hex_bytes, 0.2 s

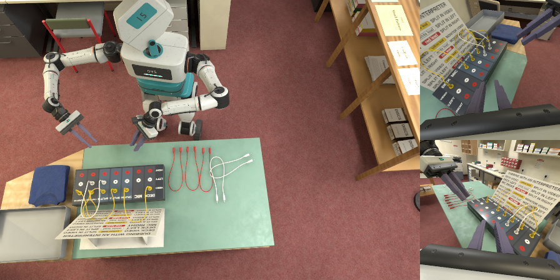R -562 1308 499, 67 48 -57, -65 0 -76, 26. L -352 1323 490, -50 76 -41, -63 0 78, 26. Base. Camera 1507, 2 93 37, 100 -2 0

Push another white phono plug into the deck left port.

800800800800800800CC276E6EC7CC7396C5911CCD800800800
